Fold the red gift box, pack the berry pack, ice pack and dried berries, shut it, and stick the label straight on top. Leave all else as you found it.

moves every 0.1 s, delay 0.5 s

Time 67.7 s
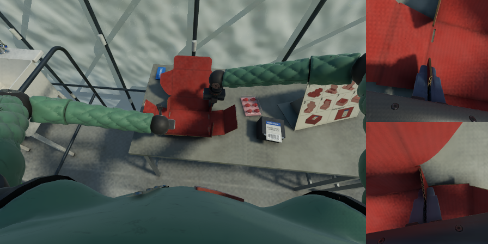C561 R540694387499600507600501494002e639578334 L476696359504587549600499493002e355609323 E503560

R500508489517499498500 L500507503486499502500
R500511490515499498500 L500506503489499501500
R500512491512499499500 L501504502492500501500
R500512492509500499500 L501503501494500501500
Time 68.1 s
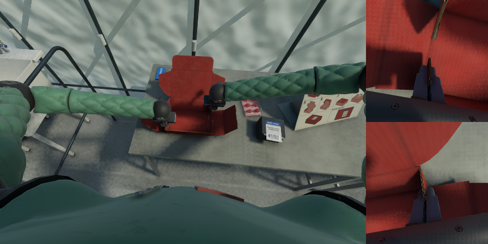C561 R540694383500594535600501495002e644581329 L476700361502597522600499494002e358604328 E503560

R500513494506500499500 L500502501496500501500
R501512495504500499500 L500501501
R501511497
hold
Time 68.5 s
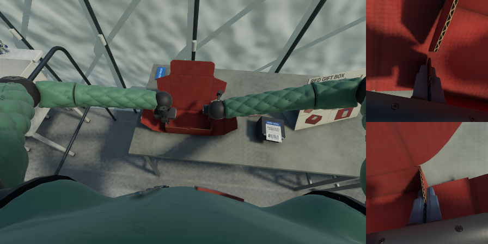C561 R539695380502581559600501496002e647590324 L476702363500600503600500494002e361603332 E503560

hold
L500499500500500500500
hold
hold
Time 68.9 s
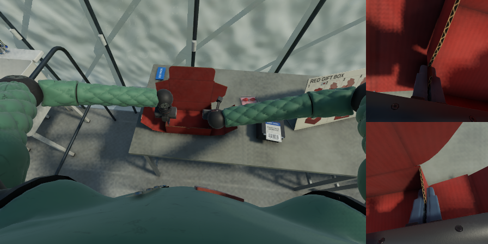C561 R539696379503572569600500496002e647596322 L477703364500600498600500494002e363603334 E503560

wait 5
L500499499500500500514
hold
hold
hold
hold
L500488500503499500500
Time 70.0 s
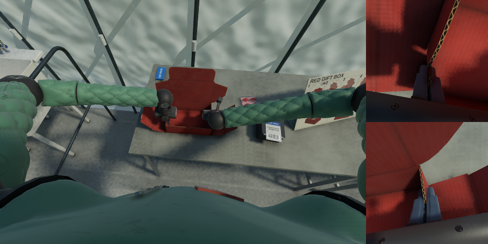C561 R539696379503572569600500496002e647596321 L477703364500600498600500493002e363603334 E503560

L499472500508499500534
L496456503514500499500
L491448506517500499500
L482447512520500499500
